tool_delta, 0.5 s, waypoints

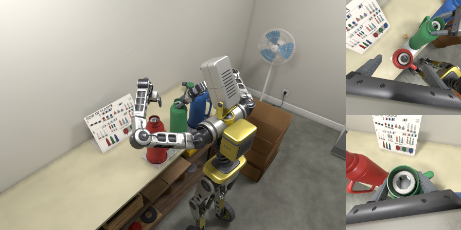R 38 967 1281, -69 71 14, 19 -1 98, 71. L -134 827 1088, 7 91 42, 99 0 -17, 110. Base. Camera 2106, 0 64 77, 100 0 0

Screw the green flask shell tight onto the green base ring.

R500500501499496499527 L500500500 B500500500
